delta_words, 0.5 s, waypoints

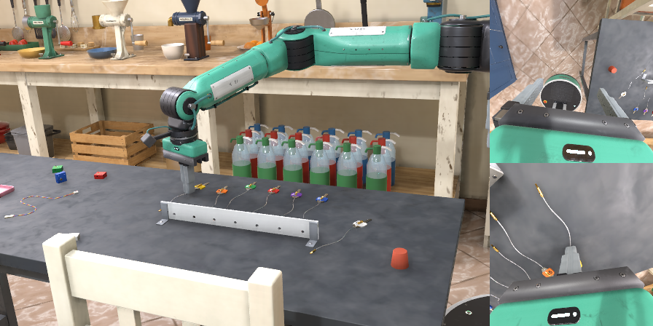R -164 493 1261, 1 100 2, -72 -1 69, 0. L 405 264 775, 0 100 0, -86 0 52, 110. Camera 506, -2 33 94, 100 6 0

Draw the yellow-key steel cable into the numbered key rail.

R right 0 tipaway 0 open 16 L right 0
